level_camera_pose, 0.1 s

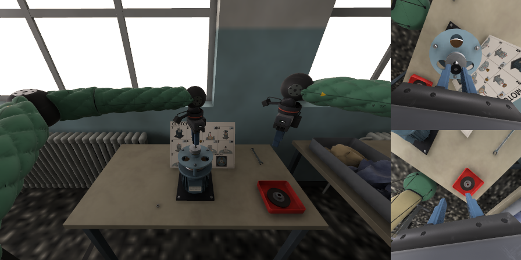R 326 332 480, 0 100 0, 64 0 77, 46. L -1 394 569, 1 100 1, -33 0 94, 25. Base. Head 0 30. Camera 705, 0 51 86, 100 0 0
R581583370500600500564500577046 L500598392501600501467500594025 B500500500 E500500

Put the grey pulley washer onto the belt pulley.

R582583370 L500599392500600501467500594000 E499500
